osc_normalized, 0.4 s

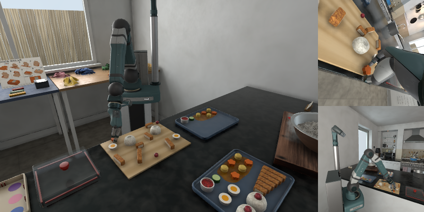R 560 -49 25, 7 -27 -96, 97 25 0, 24, tips 15 20 125, 15 74 126, 6 43 74. Base. Camera 1297 139 523, -91 4 -42, 5 100 -1

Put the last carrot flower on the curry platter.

[0.000, 0.000, -0.005, 0.000, 0.000, 0.000, 0.72, 0.005, 0.046, 0.000, 0.006, -0.045, 0.000, 0.000, 0.000, 0.000, 0.000, 0.000, 0.000]
